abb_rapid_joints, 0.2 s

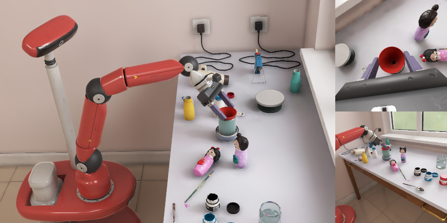R joints 19 12 29 74 -30 60 -143, 647 -32 886, 61 -26 -74, -39 -92 0, 68. Torso joints 186. Camera 618 -1492 1942, -11 81 -58, 99 7 -8
MoveAbsJ [19.3,11.9,28.6,74.4,-29.6,59.8,-143.0], vmax, fine, tool0;
g_MoveTo 68.2;
Set_torso [185.6];

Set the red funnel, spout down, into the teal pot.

MoveAbsJ [19.3,12.0,28.6,74.4,-29.7,59.8,-143.0], vmax, fine, tool0;
g_MoveTo 100.2;
